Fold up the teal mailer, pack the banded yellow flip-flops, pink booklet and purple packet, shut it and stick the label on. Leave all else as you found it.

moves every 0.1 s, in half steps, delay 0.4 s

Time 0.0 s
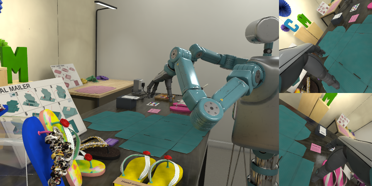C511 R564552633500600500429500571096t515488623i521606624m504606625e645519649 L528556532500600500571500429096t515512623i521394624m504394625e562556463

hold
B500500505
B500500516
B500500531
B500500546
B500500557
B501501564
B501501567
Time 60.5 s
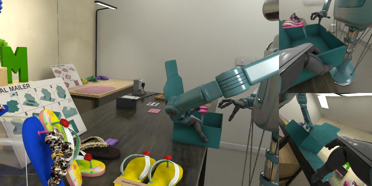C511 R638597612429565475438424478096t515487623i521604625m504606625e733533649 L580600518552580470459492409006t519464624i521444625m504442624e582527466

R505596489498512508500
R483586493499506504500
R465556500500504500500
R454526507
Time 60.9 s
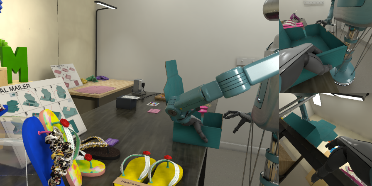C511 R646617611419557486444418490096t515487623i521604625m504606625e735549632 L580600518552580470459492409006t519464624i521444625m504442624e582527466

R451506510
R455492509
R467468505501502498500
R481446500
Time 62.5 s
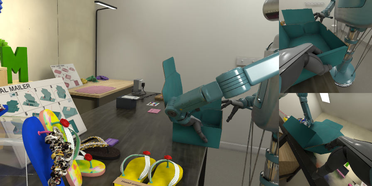C511 R628589600438575477430434473089t515496625i521598627m504601626e735540642 L580600518553579471460493408006t518463624i521443625m504442625e583527466

R468472475509466486500t499484498i501503496m500493499e404470558
R465478477510468488500t498471500i501513496m500502499e411486537
R463480476509466490500t499471501i501517498m500508500e416502520
R460482475509464490500t500496500i500502499m500496500e419516506
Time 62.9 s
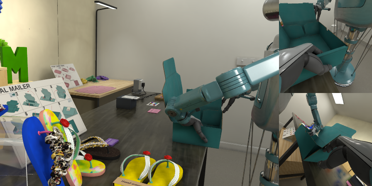C511 R621579592458585469431448449031t517534623i520575628m504585626e718535657 L580600518553579471460493409006t518464624i521443625m504442625e582527466

R455490469509462490500t500499500i500504500m500499500
R452504464509464492500t500501500i500508500m500499500
R449522461506464494500t500497500i501515500
R449540461506464495500t500499500m500500501
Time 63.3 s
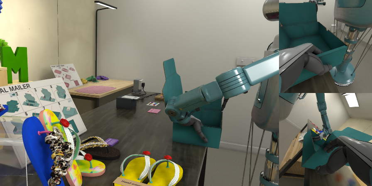C511 R616576588471590467441456432064t515506624i521582625m504589625e700535662 L580600518553579470460492409006t518464624i521444625m504442624e582527466

R459544469503470499500i501508500m500499500
R473540479500480500500t500501500i500502500
R486526490500490500500i500496501
R493512496i499494500
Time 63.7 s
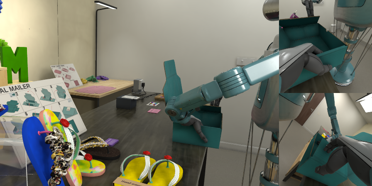C511 R606581580485593466463463415066t515507624i521590625m504585625e681543657 L580600518552579469459492409006t518464624i521444625m504443624e582527467

hold
Ri500498500
hold
R494508500503498499500i500499500 L502512492t499484494i499510496m500503498
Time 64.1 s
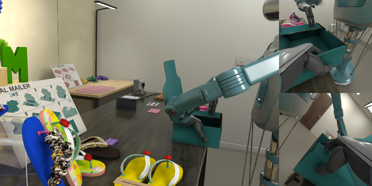C511 R604585578487592464469462413064t515508624i521588625m504586625e676547653 L580600518552579469459492409006t518464624i521444625m504443624e582527467

R487518502507496498500 L502502492t501472487i499517492m500507496
R485526502509498497500t500501500 L502496492t500484494i499510496m500504498
R491528501512500495500t500507500i500496500m500497500 L502496494t500499500i500501500m500500501
R497528501514500494500 Lt500502500i499499500m500498501
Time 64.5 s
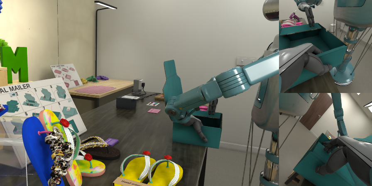C511 R604586578488593465469463412063t515508624i521586625m504586625e676547652 L580600518552579469459492409005t518464624i521444625m504443624e582527467

R501526498521500494500t500506500i500495500m500496500 Lt500503500i500498500m500497500
R498526499526500491500t500504500i500495500m500496500 Lt501502500i500498500m500497500
R498524499526500485500t500505500i500495500m500496500 Lt501502500i500497500m500497500
R497518501522500484500i500495500m500496500 Lt500507500i500492500m500493500
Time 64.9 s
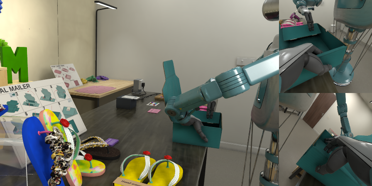C511 R602591579492596474469472409055t515513625i521583625m504585625e672547651 L580599517554578469460492409008t517466624i521443625m504442625e582527466

R499512504517500484500t500504499i500495500m500496500 Lt498507500i500492500m500493500
R499510504515500486500t500504499i500495500m500496500 Lm500494501
R499510504515498486500t500504499i500495500m500496500
R499508502515498486500t500503500i500496500m500496500
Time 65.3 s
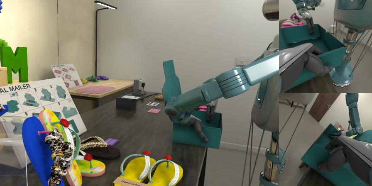C511 R602595579500599488468489406047t515517625i521579625m504581625e665546649 L580599517555578469460492409015t518469624i521439625m504438624e582527466

R499508504515498486500t500503500i500496500 Lt499501500
R499506502509498490500t500503500i500496500m500497500 L500500500i500499500
Rt500503500i500496500m500497500
Rt500503500i500496500m500497500
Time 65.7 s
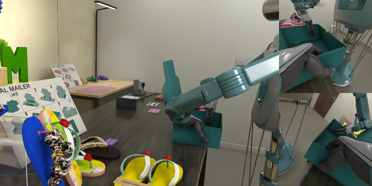C511 R602597580510599499468502405039t515522624i521575625m504576625e659545647 L580599517555578469460492409026t516474624i521433625m504432625e582527466

R500500500t500503500m500497500 L500500500500500500500
Rt500504499i500496499m500496499
Rt500506499i500495499m500496499
Rt500507499i500494499m500496499
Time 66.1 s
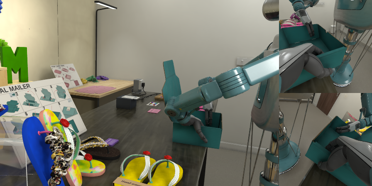C511 R602597581514599503469507405033t516525624i521572625m504573625e657545645 L580599517555578469460492409027t516474624i521432625m504432625e582527466

R501498503t500508499i500494499 L502500501
R503496505503502499500t500509498i500494499m500496500 L503500499
R501496503505502497500t500509498i500493499m500496500
R500498500506500495500t501509497i499492498m500495499
